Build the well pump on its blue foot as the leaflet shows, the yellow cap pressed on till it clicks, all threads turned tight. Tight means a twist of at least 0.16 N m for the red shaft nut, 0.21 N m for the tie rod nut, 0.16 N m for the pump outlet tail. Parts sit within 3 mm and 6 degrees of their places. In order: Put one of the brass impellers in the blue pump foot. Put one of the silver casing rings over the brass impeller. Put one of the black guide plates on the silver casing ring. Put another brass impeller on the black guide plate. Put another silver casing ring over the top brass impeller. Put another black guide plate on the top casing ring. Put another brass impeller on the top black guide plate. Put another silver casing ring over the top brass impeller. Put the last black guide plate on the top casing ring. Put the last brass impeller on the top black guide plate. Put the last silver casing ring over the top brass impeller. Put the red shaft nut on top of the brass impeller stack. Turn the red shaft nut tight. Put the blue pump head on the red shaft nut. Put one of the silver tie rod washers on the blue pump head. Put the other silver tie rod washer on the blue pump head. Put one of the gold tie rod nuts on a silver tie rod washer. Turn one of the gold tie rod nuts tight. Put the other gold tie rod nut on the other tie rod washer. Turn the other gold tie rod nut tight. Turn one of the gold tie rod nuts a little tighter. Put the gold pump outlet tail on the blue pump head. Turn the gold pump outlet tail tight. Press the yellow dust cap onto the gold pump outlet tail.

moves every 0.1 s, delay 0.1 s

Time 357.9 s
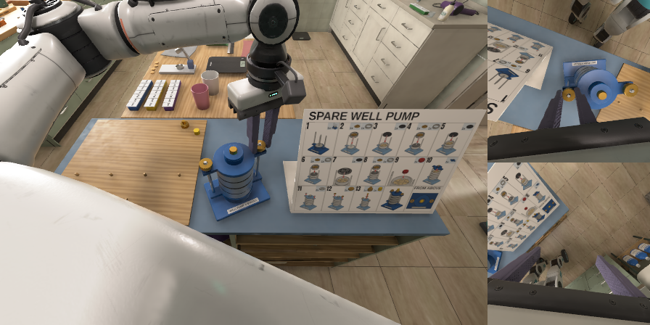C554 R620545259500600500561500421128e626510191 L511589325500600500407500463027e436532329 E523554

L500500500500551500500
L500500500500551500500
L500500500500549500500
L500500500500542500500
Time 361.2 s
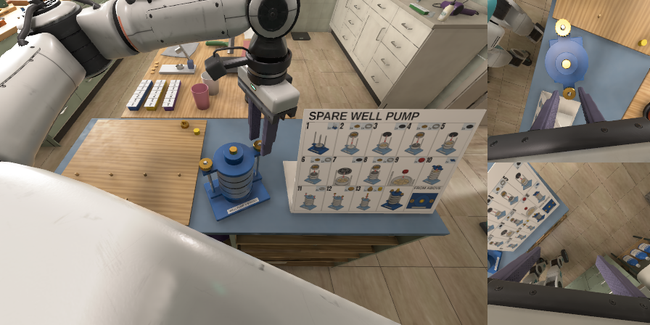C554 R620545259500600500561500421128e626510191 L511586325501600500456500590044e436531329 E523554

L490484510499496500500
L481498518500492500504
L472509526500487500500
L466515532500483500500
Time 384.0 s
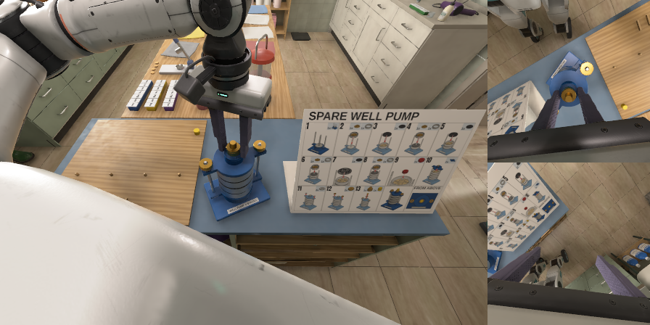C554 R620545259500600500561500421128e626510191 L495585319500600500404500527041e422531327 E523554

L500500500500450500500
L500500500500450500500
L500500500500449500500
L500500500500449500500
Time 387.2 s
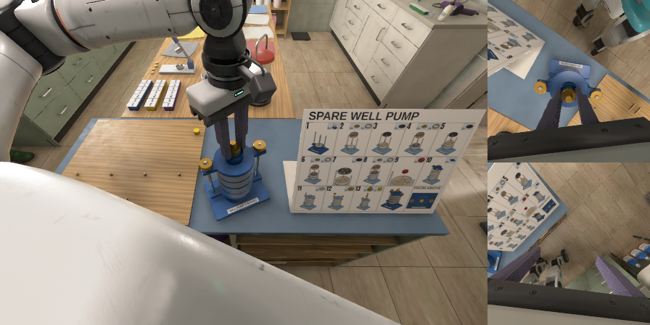C554 R620545259500600500561500421128e626510191 L495584319500600500418500443031e421529327 E523554

L500500501500555500500
L500500501500555500500
L500500501500555500500
L500500501500555500500e499500500
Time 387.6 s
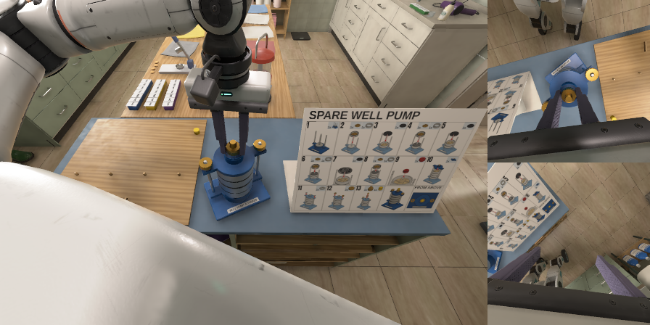C554 R620544259500600500561500421128e626510192 L495584319500600500403500522031e422530327 E523554

L500500501500555500500
L500500501500555500500
L501500501500555500500
L501500501500551500510
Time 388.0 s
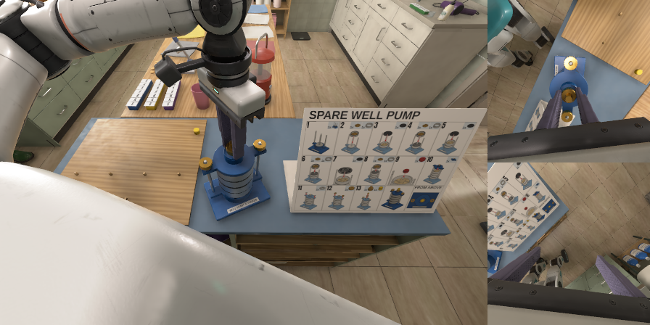C554 R620544259500600500561500421128e626510192 L495584319500600500451500587031e422531327 E523554

L501500501500533499500
hold
L501500501500502500500
L500500500
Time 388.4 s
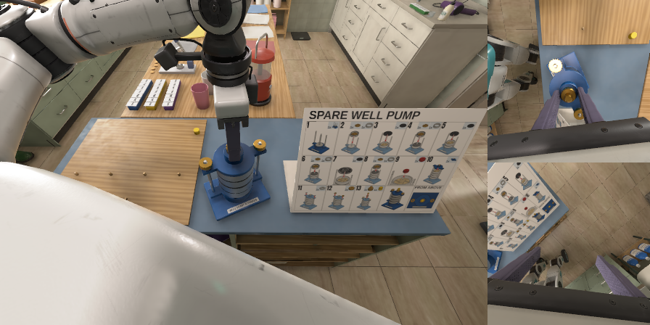C554 R620544259500600500561500421128e626510192 L495584319500600500489500599041e422533327 E523554

hold
hold
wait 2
L500500500500479500500e498495500
L500500500500457500500
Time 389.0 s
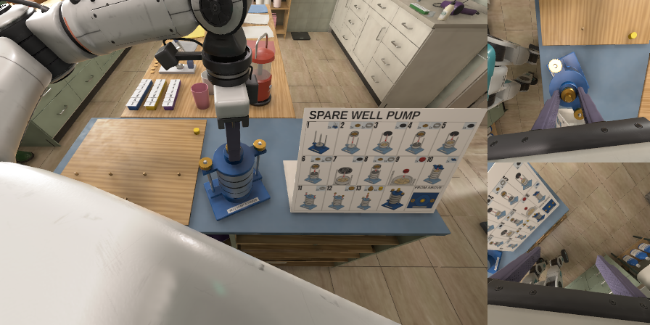C554 R620544259500600500561500421128e626510192 L495584319500600500489500599041e422532327 E523554

L500500500500449500500
L500500500500449500500
L500500500500449500500e498494499
L500500500500449500500
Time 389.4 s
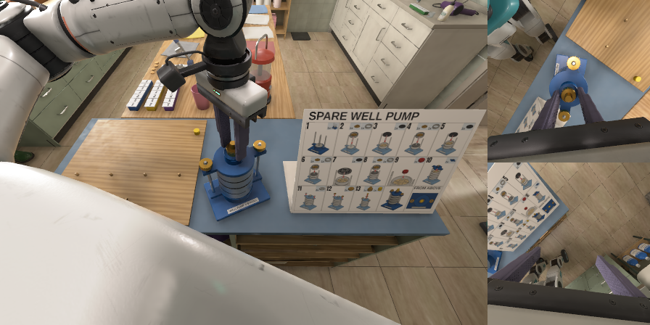C554 R620545259500600500561500421128e626510191 L495585319500600500427500569041e422532327 E523554

L500499500500449500500
L500499500500449500500
L500501500500449500500
L500501500500450500500
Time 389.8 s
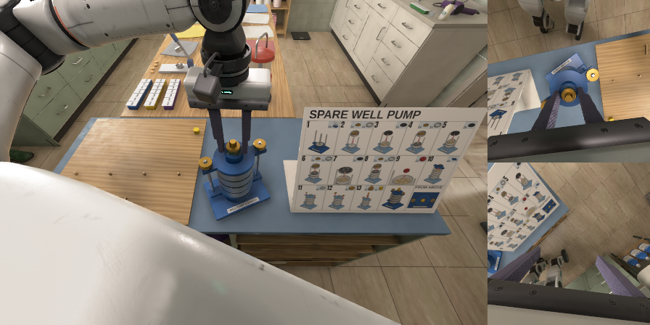C554 R620544259500600500561500421128e626510192 L495583319500600500400500498041e421529326 E523554

L500500500500450500500e500494500
L500500500500449500500
L500500500500449500500
L500500500499449500500
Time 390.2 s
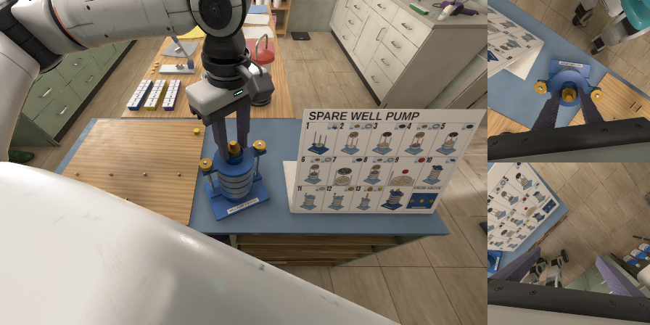C554 R620545259500600500561500421128e626510191 L495585319500600500429500429041e421528326 E523554

L500499500500449500500e500494499
L500500500500449500500
L500500499500449500500
L500500500499449500500e499494499
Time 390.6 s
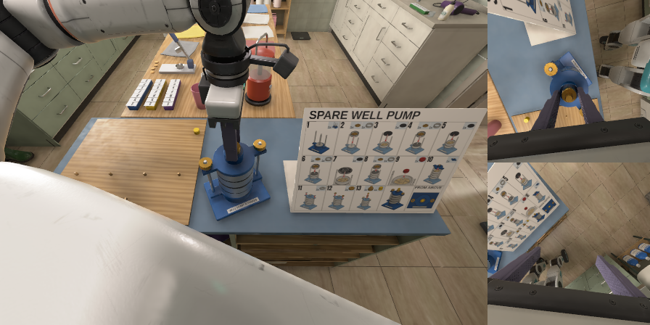C554 R620544259500600500561500421128e626510192 L495584319500600500499500400041e421526326 E523554

L500500500499449500500
L500500501500449500500
L500500500500449500500
L500500500500449500500
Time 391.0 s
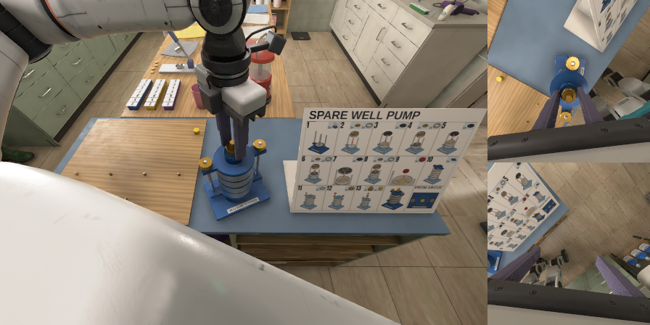C554 R620544259500600500561500421128e626510192 L495584319500600500569500428041e420524326 E523554

L500500500500449500500e500494499
L500500500500453500481
L500500499500471500500
L500500499499494500500
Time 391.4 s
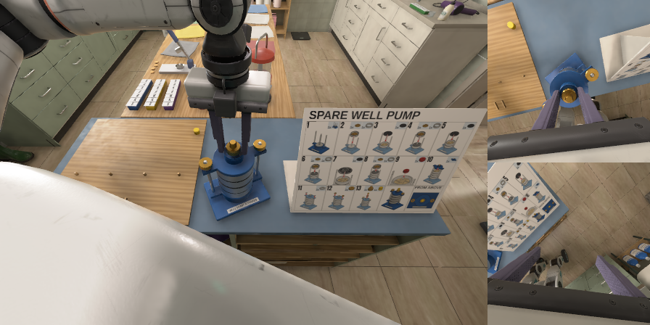C554 R620544259500600500561500421128e626510192 L495584319500600500600500495041e420522325 E523554

L500500500499520500500
L500500501500540500500
L500500501501549499500e500503500
L500500501500550500500
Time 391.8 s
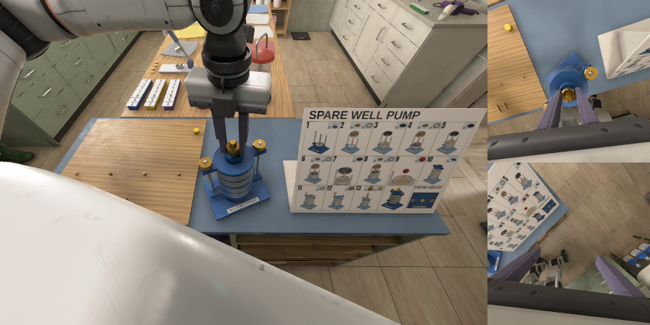C554 R620544259500600500561500421128e626510192 L495584319500600500596500473031e421523326 E523554

L500500501500549500500
L500500501500549500500
L500500501500550500500e499501500
L500500501500550499500
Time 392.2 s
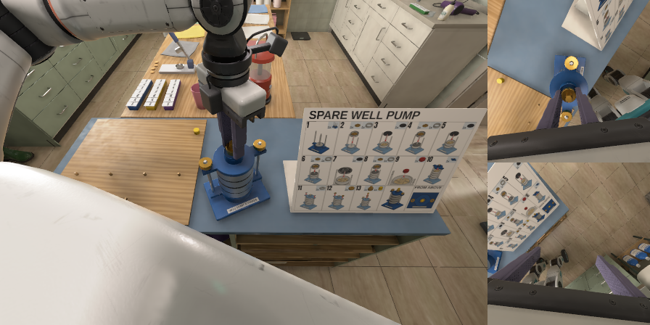C554 R620544259500600500561500421128e626510192 L495584319500600500552500414031e421525326 E523554

L500500501500549499500
L500500501500549500500
L500500501500550500500
L500500501500550500500e500502501
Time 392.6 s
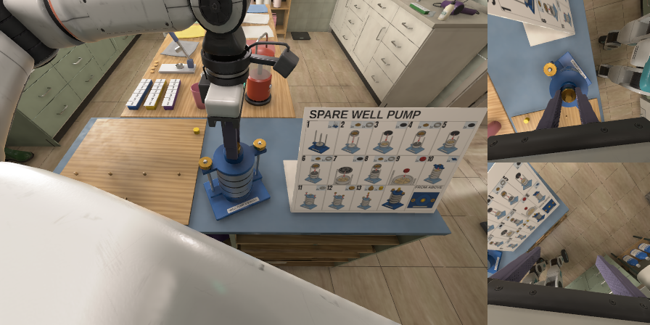C554 R620544259500600500561500421128e626510192 L495584319500600500479500402031e421526326 E523554

L500500501500550500500
L500500501500549500500
L500500501500550500500
L500500501500551500500e501501500
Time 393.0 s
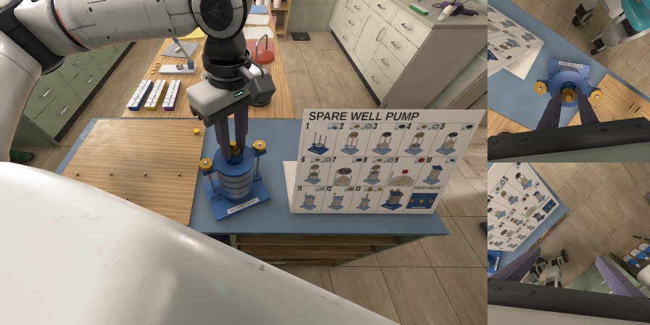C554 R620545259500600500561500421128e626510192 L495585319500600500418500442031e421529327 E523554

L501500500500551499500
L500500499500551500500
L500500499500551500500
L500500500500549500500
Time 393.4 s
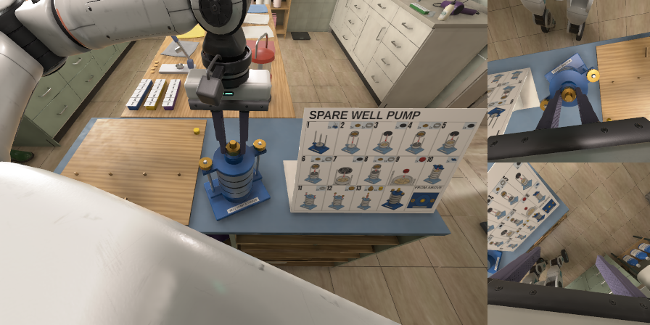C554 R620544259500600500561500421128e626510192 L495584319500600500401500514031e422530326 E523554

L500500500500541500500e501499500
L500500500500531500500
L499500500500524500500
L499500500500517500500
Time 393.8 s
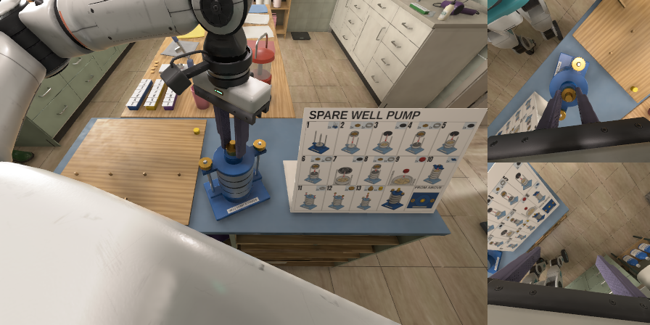C554 R620544259500600500561500421128e626510192 L495584319500600500426500567032e422530327 E523554

L499500500500509500500
hold
L500501500500501500500
hold
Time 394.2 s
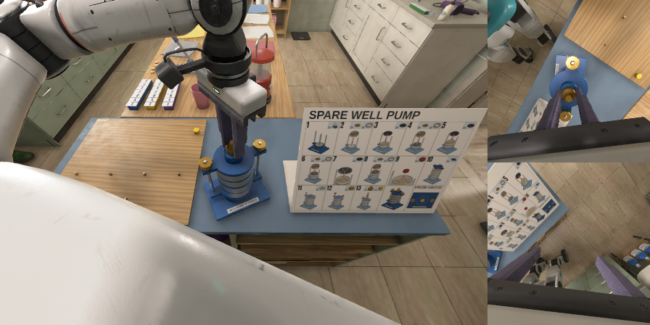C554 R620544259500600500561500421128e626510192 L495584319500600500437500578031e422531327 E523554

L500501500500502500500
L500501500500510500500
L500501500500518500500
L499500500500513500500
L499500500500506500500
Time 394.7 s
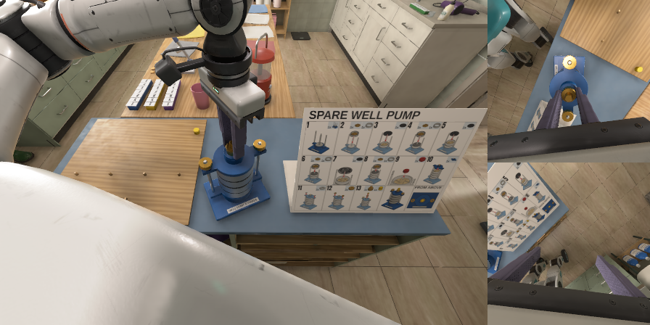C554 R620544259500600500561500421128e626510192 L495584319500600500448500585032e422531327 E523554

L499500500500502500500
hold
L500500500500502500500
L500500500500510500500
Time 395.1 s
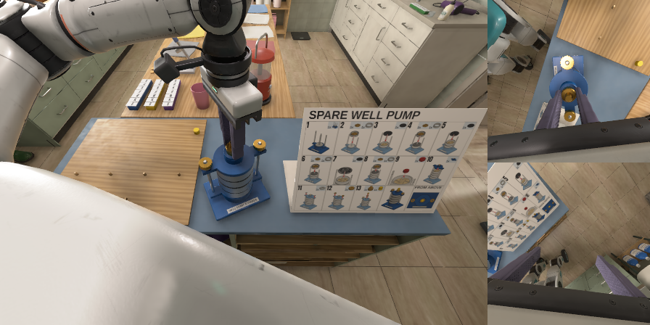C554 R620544259500600500561500421128e626510192 L495584319500600500452500588031e422531327 E523554

L500500500500517500500
L500500501500513500500
hold
hold
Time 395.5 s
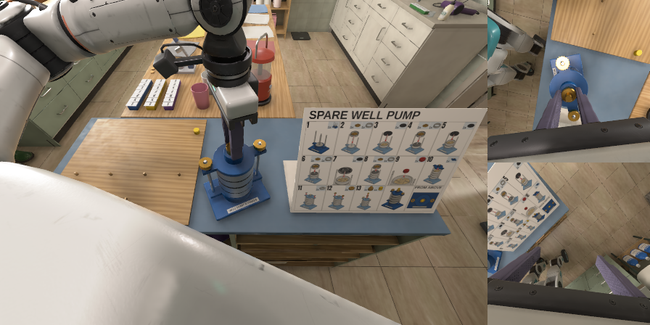C554 R620544259500600500561500421128e626510192 L495584319500600500466500594031e422532327 E523554

L499500500500510500500
L499500500500518500500
L500500501500514500500
hold
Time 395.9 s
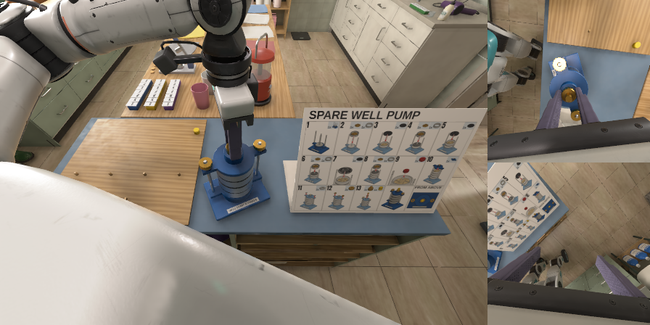C554 R620544259500600500561500421128e626510192 L495584319500600500479500598032e422532327 E523554

hold
L500500501500509500500
L500500501500515500500
L500500501501511500500
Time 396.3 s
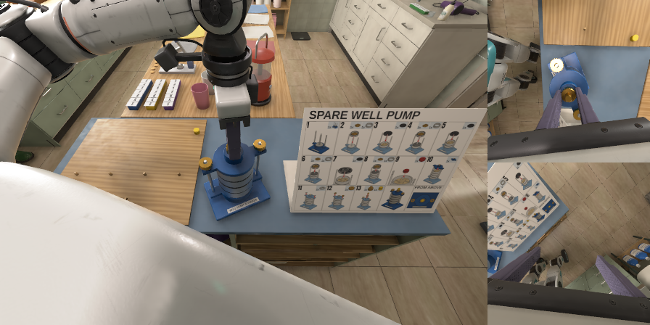C554 R620544259500600500561500421128e626510192 L495584319500600499489501599032e422532327 E523554

hold
L499500501500501500500
hold
hold
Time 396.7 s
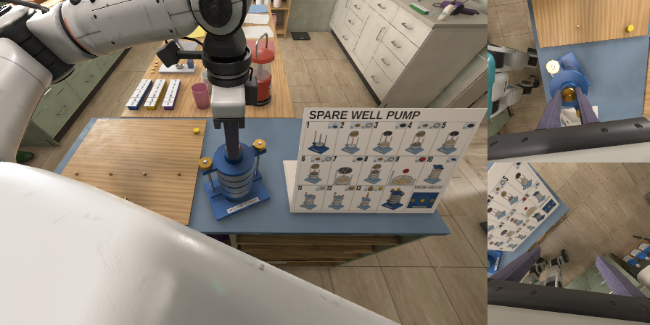C554 R620544259500600500561500421128e626510192 L495584319500600500499500600031e422533327 E523554

L499500501500500500510
L499500501500501500500
hold
L500500501500497500500e500496500
L500500500500479500500e500495500
L500500499500458500500
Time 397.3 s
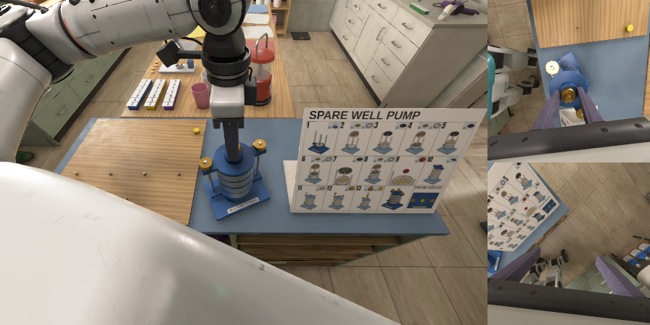C554 R620545259500600500561500421128e626510191 L495584319500600500498500600041e422533327 E523554

L500501499500449500500
L500500500500447500500
L500500500500447500500e500494500
L500500500500447500500
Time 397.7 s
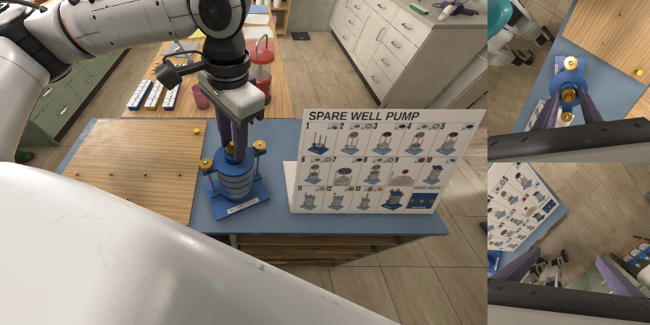C554 R620545259500600500561500421128e626510191 L495585319500600500434500575041e422532327 E523554

L500500500500447500500
L500500500500447500500
L500500500500447500500e499493499
L501500500500447500500
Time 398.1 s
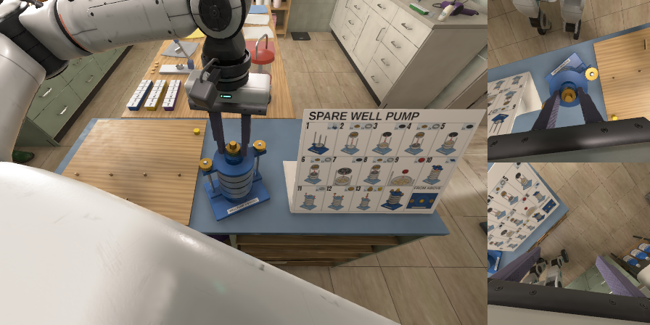C554 R620545259500600500561500421128e626510191 L495585319500600500400500504041e421531327 E523554

L500499500500447500500
L500499500499447500500
L500500500499446500500
L500501500500450500481e499494499
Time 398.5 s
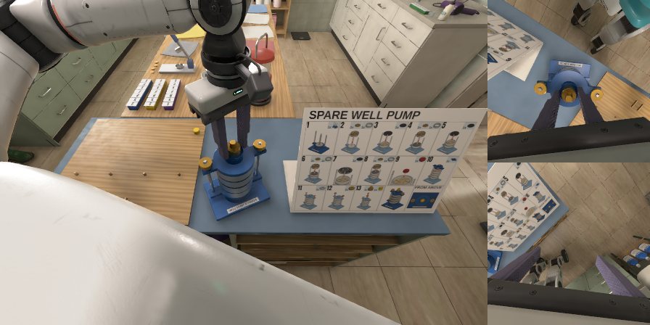C554 R620544259500600500561500421128e626510192 L495584319500600500428500431041e421528326 E523554

L500501500500470500500
L500500500500494500500
L500500500500520500500
L500500501500540500500
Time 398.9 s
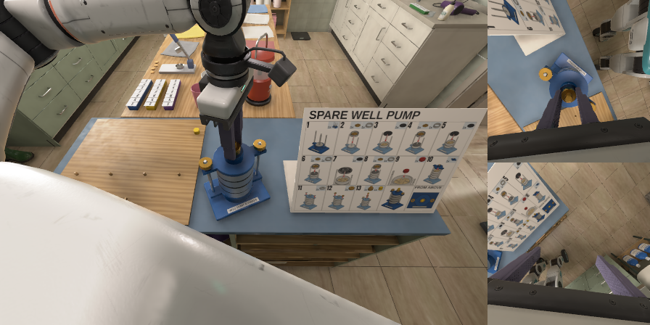C554 R620544259500600500561500421128e626510192 L495584319500600500466500406031e421526326 E523554

L500500501500548500500
L500500501500549500500
L500500501501550500500e500500500
L500500501501550500500
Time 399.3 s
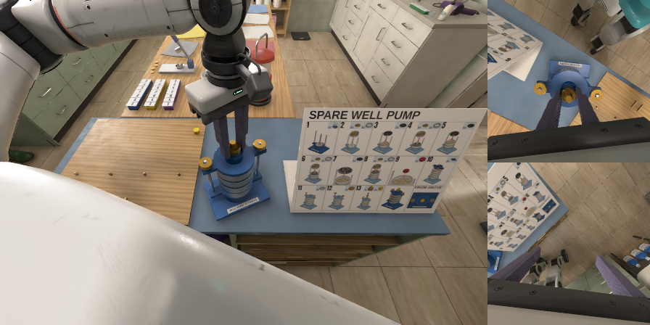C554 R620544259500600500561500421128e626510192 L495584319500600499416500446032e421529326 E523554

L501500500500550500500
L500500500500550500500
L500500500500550500500
L500500499500549500500
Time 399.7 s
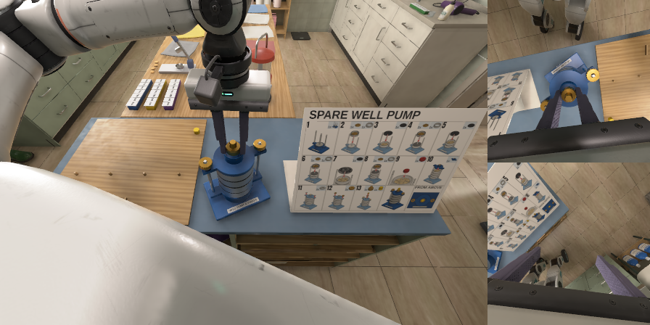C554 R620544259500600500561500421128e626510192 L495584319500600500401500516032e421529326 E523554

L500500499500541500500e498500500
L500500500500531500500
L499500500500524500500
L499500500500517500500
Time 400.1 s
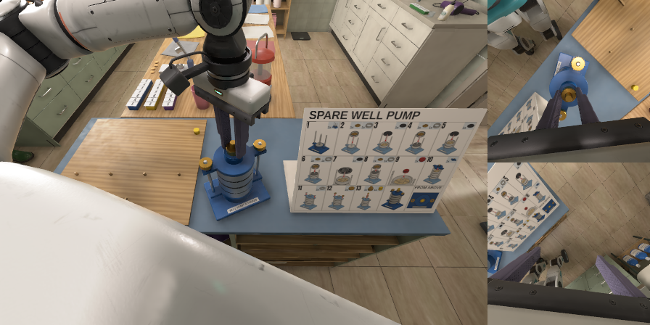C554 R620544259500600500561500421128e626510192 L495584319500600500428500569032e422530327 E523554

L499500500500509500500
hold
hold
L500500500500510500500
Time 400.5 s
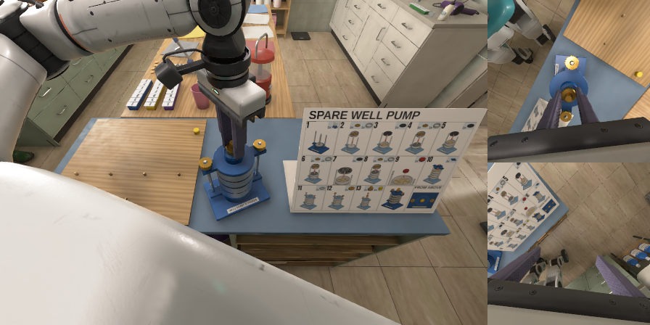C554 R620544259500600500561500421128e626510192 L495584319501600500439500579031e421531327 E523554

L500500500500518500500
L499500500500514500500
hold
hold
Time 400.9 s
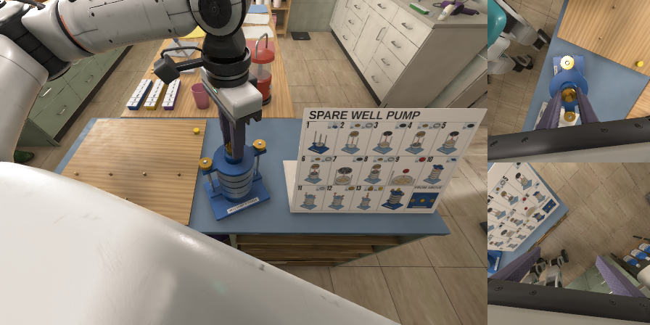C554 R620544259500600500561500421128e626510192 L495584319501600500452500588031e421531327 E523554

L500500500500510501500
L500500500500518501500
L500500501500514500500
hold
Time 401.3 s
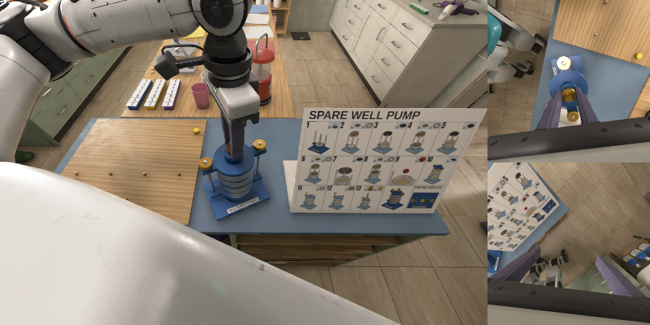C554 R620544259500600500561500421128e626510192 L495584319500600500465500594032e422532327 E523554

hold
hold
L499500500500506500500
L499500500500511500500
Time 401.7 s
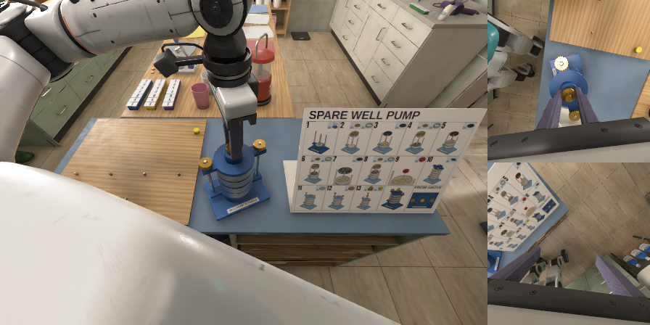C554 R620544259500600500561500421128e626510192 L495584319500600500469500595031e422532327 E523554

L500500501500512500500
L500500501500512500500
L500500501500513500500
L500500501500512500500
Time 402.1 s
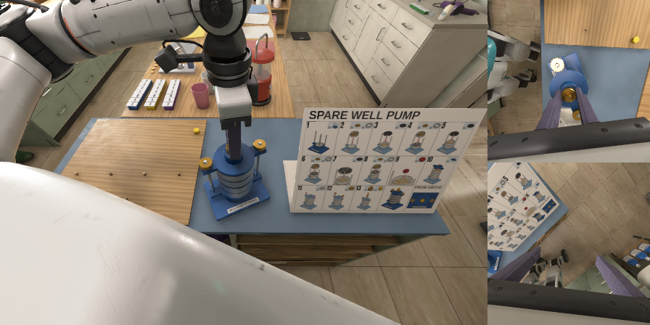C554 R620544259500600500561500421128e626510192 L495584319500600500485500599032e422532327 E523554

L499500501500507500500
L499500501501503500500
hold
hold
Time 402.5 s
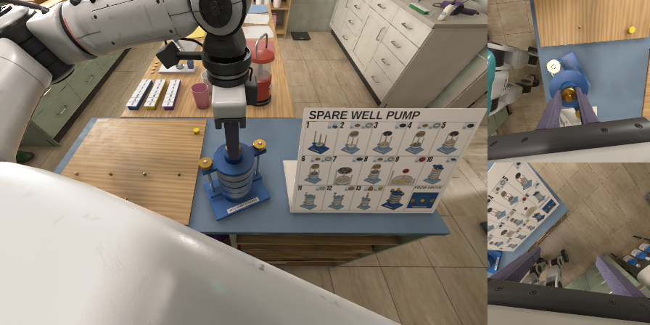C554 R620544259500600500561500421128e626510192 L495584319500600500496500600031e422533327 E523554

L500500501500500500515
hold
hold
hold
hold
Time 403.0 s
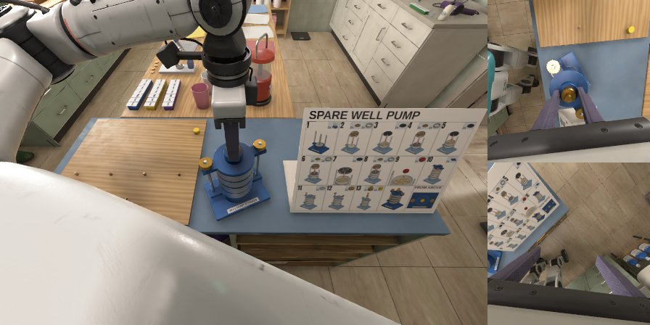C554 R620544259500600500561500421128e626510192 L495584319500600500497500600046e422533327 E523554

hold
L500496500
L500490500
L500482500e503488500
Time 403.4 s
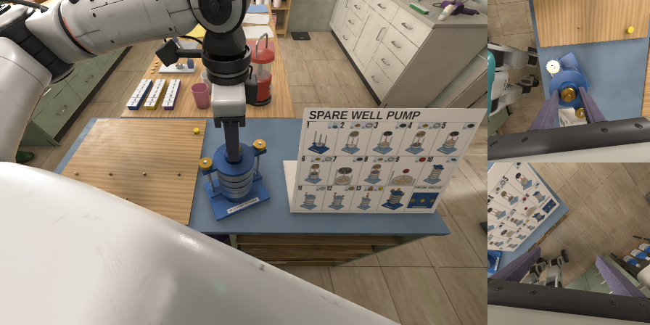C554 R620544259500600500561500421128e626510192 L495583319500600500497500600046e422533327 E523554

L499473500500500501500e503483500
L496474505500498501500
L491484514500494500500
L484495525500489500493
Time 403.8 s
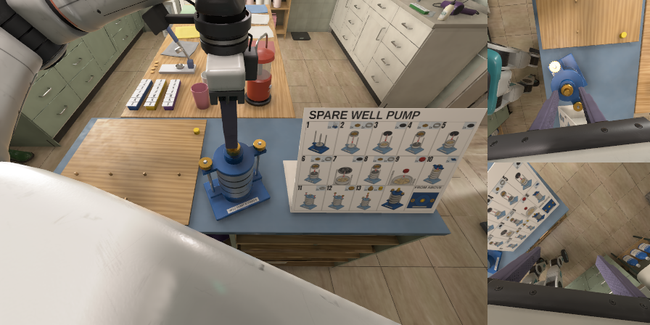C554 R620544259500600500561500421128e626510192 L494573321500600500494500600046e423527327 E523554

L478503533500485500500
L476511536500482500500
L476517536501481500500
L477522535501482500500
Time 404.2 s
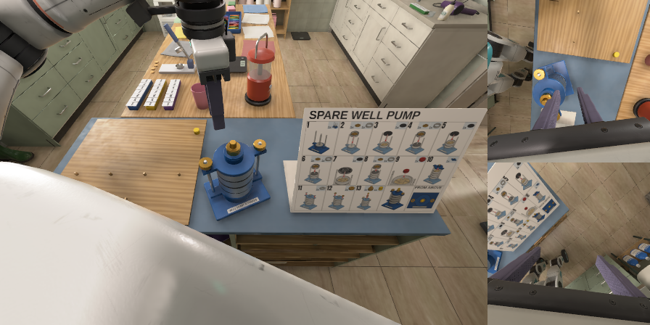C554 R620544259500600500561500421128e626510192 L485575335500600499471500596039e415529324 E523554

L479527532501482500500
L480531530501481500500e488508494
L481532529501481500500
L481533528500482500500
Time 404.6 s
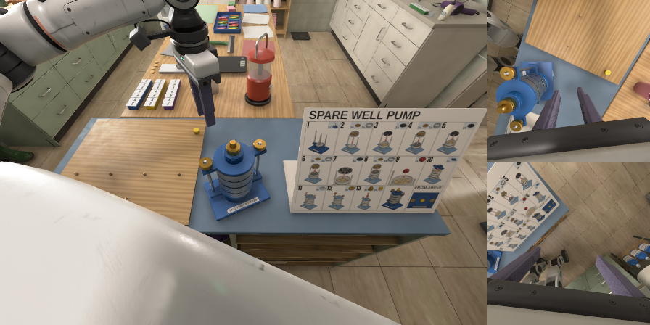C554 R620544259500600500561500421128e626510192 L476588349500600500445500583039e408533321 E523554

L482533528500482500500
L481532529501482500500
L481532529501482500500
L480531529501482500500
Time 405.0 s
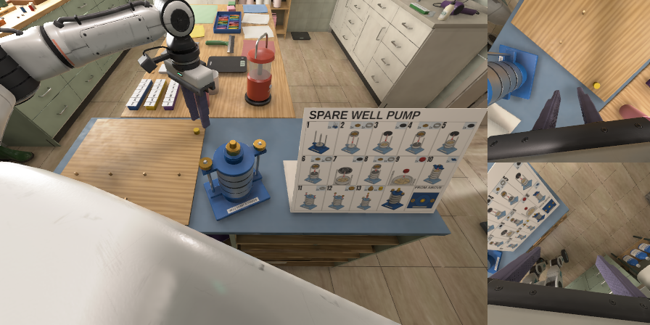C554 R620544259500600500561500421128e626510192 L468602362500600500424500565039e406538320 E523554

L480529530501481500500
L481526531501482501500
L482524529501484500500
L485519523501487500500
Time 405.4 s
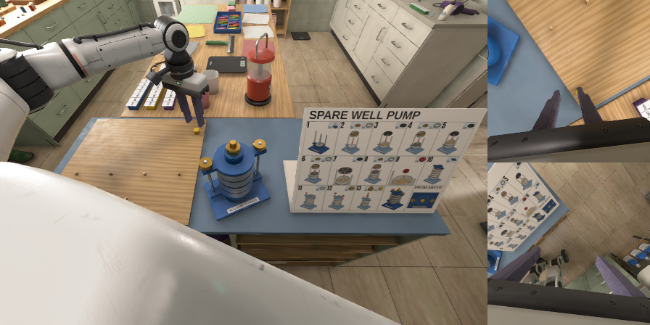C554 R620544259500600500561500421128e626510192 L459615375500600499409500541039e408543321 E523554

L490512515501491500500
L495506508501496500500
hold
hold
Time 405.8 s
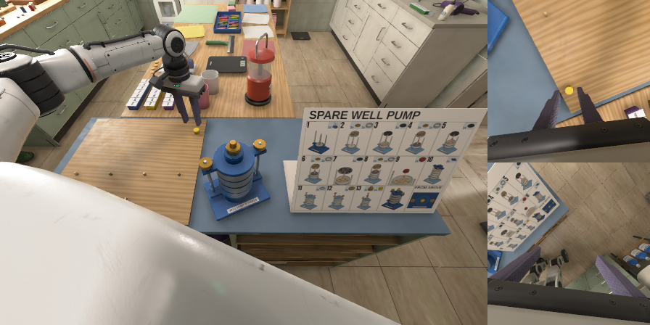C554 R620544259500600500561500421128e626510192 L455620381500600500405500531039e410545322 E523554

hold
L501504502
L501510504
L502519505
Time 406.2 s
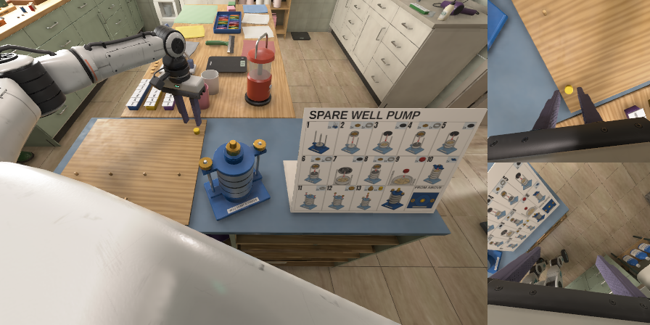C554 R620544259500600500561500421128e626510192 L455621382500600500405500531039e410545322 E523554

L502524505e509506503
L501523503
L500518501500499500500
L500514500
